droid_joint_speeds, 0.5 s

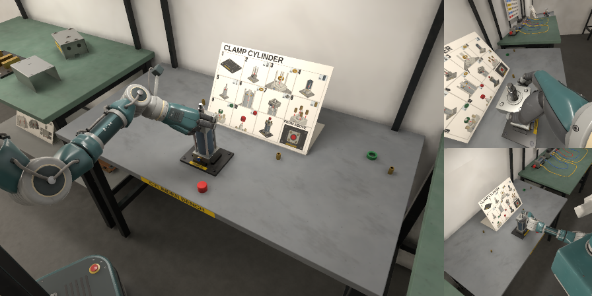R joints 26 14 -43 81 -23 -64 127, 662 -61 172, 62 34 -70, 48 -88 0, 63, tips 15 6 124, 23 84 125, 7 84 126, -10 43 56, -22 42 50. Torso joints 899. Base. Camera 371 -801 771, 32 67 -67, 88 -47 -6

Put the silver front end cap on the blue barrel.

[-0.01, -0.01, 0.00, -0.05, -0.03, 0.04, 0.03, 0.50, 0.000, 0.000, 0.000, 0.000, 0.000, 0.000, 0.000, 0.000, 0.000, 0.000, 0.000, 0.000, 0.000, 0.000, 0.000, 0.000, 0.000, 0.000, 0.000]
